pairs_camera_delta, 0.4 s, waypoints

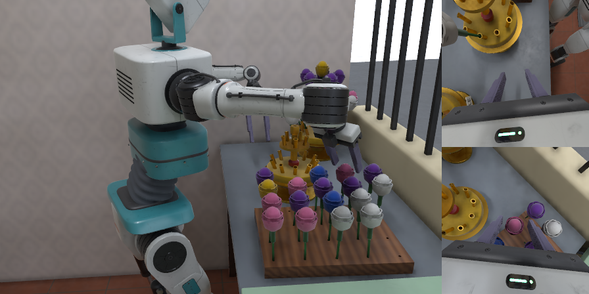R 382 52 1247, 40 68 62, 67 25 -70, 70. L 154 -32 1616, 11 99 -5, -98 10 -16, 54. Base. Camera 704, -3 -93 -36

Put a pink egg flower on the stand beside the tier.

R: position x=+2 y=+33 z=+13 rotation rx=+0.0 ry=+0.3 rz=+0.1 | L: position x=+0 y=-1 z=+0 rotation rx=+0.2 ry=-0.3 rz=-0.2 | base forward=-1 left=+0 turn_left=+0.0
